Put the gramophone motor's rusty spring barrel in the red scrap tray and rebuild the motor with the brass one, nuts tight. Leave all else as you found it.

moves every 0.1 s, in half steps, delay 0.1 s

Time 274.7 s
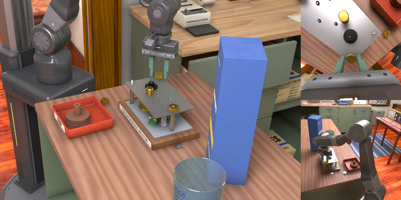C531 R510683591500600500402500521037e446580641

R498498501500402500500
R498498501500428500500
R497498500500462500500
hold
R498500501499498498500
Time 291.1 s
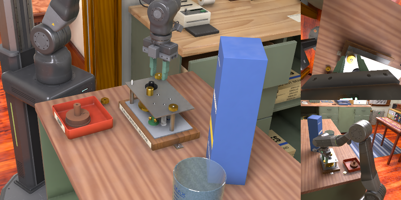C531 R510684591500600500585500448037e446580641

R497500500502378499500
R498500501500378500500
R497498502498378501500
R497498502500376500500
R498498501500376500500
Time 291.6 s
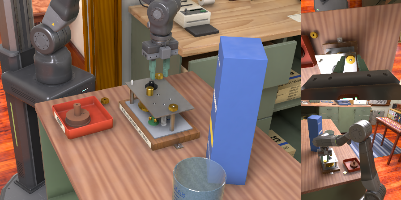C531 R510684591500600500578500563037e446580641

R498498501500378500500
R498498501500378500500
R497498500500378500500
R497500500500378500500
R498500501500378500500
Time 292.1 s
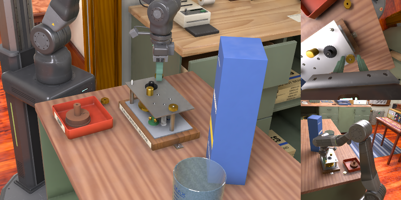C531 R510684591500600500487500599037e446580641

R498498501500378500500
R498498501499378498500
R497498502499378498500
R497498502500378500500
R498498501500382500463
